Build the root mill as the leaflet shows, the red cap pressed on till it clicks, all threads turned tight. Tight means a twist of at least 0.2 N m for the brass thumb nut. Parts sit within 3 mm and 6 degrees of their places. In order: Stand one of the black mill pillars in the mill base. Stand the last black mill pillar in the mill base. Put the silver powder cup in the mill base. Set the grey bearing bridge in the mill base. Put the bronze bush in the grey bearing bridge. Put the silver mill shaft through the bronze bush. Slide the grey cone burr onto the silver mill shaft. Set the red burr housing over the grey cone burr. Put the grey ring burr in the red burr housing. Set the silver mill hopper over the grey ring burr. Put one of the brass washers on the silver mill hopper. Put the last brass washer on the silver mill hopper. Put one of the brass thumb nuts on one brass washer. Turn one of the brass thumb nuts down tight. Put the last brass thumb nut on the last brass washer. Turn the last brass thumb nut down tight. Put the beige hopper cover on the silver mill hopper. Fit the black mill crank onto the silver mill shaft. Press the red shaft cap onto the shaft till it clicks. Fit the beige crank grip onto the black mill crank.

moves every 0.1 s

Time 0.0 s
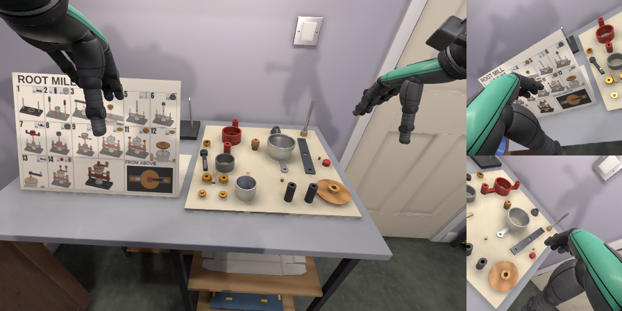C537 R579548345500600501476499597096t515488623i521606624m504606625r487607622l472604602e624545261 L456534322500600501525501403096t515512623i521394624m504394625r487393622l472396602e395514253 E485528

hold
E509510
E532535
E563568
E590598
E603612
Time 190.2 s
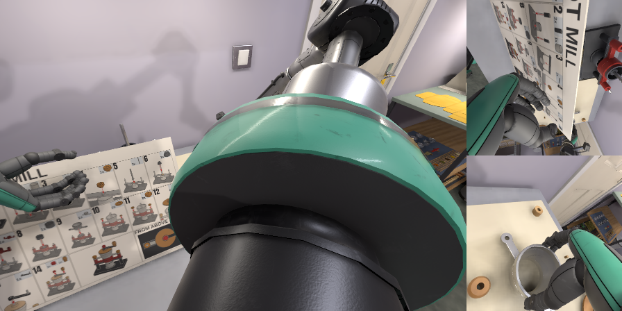C538 R524623408500600500549500587084t515498624i524597626m506597625r490542556l478541551e547510342 L425571325553517583505402517030t515476624i521431626m504431625r488430622l472428609e419549208 E427538

R500488499
R500491500
R500495500
hold
hold
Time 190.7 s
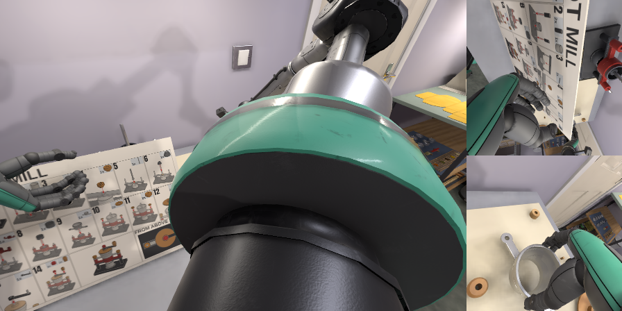C538 R524619408500600500549500587084t515498624i524597626m506597625r490542556l478541551e547508340 L425571325553517583505402517030t515476624i521431626m504431625r488430622l472428609e419549208 E427538

R500498500
R498492499
R495485499
R487477498500495500500
R477471496500490500500
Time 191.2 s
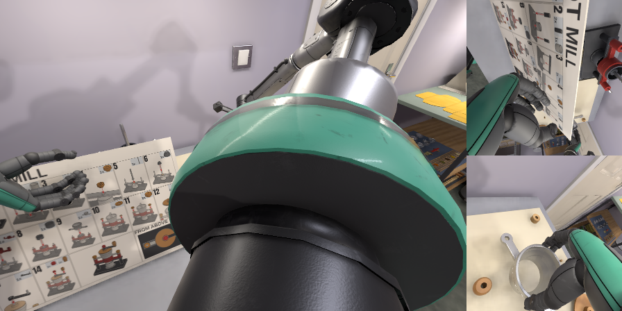C538 R520613407500600500545500589084t515498624i524597626m506597625r490542556l478541551e548505339 L425570325553517583505402517030t515476624i521431626m504431625r488430622l472428609e419549208 E427538

R469467496500485500500e500482490
R464467495500483500500
R461469494500481500500
R459471493499481500500
R458472493499481500500
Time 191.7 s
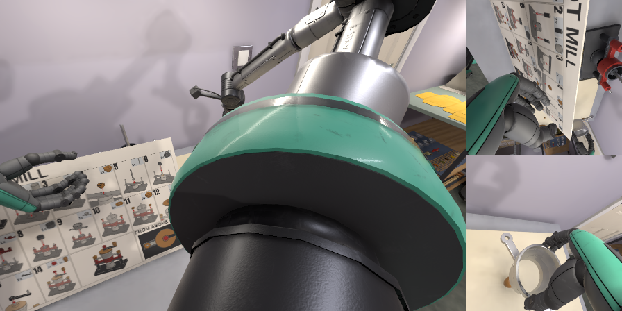C538 R501597405501600500515500599084t515498624i524597626m506597625r490542556l478541551e548498334 L425571326553517583505402517030t515476624i521431626m504431625r488430622l472428609e419549208 E427538

R458473493500481500500
R457474493500480500500
R457475493500480500500
R457476492500481501500
R457476492500481501500
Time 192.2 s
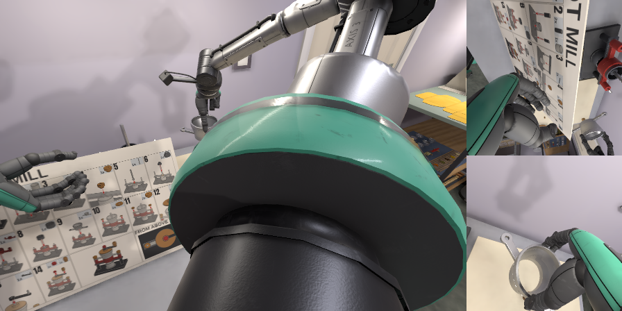C538 R479584401501600500481500598084t515498624i524597626m506597625r490542556l478541551e547497334 L425571326553517583505402517030t515476624i521431626m504431625r488430622l472428609e419549208 E427538

R457476492500481500500
R457476492500481500500
R456475492500481500500t501532499r500501499
R456475492500481501500
R456476493500481501500e488514513
